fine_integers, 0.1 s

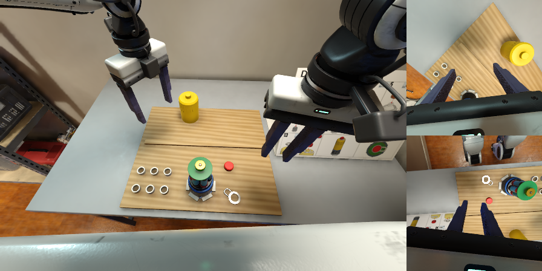R 301 -167 1025, 0 1 -100, 29 96 1, 34. L 481 128 991, -1 0 -100, 78 -63 -1, 96. Base. Head -2 55. Camera 142 -3 1324, 57 -2 -82, -4 -100 0
30124,-16692,102527,4667,31040,106,3409,48113,12751,99100,-28255,-13508,174,9574,0,0,0,-354,9586

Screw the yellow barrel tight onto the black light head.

30061,-21282,102527,3852,31143,-29,3409,52198,9809,98400,-28326,-13560,43,9574,-1,1,1,-330,9583
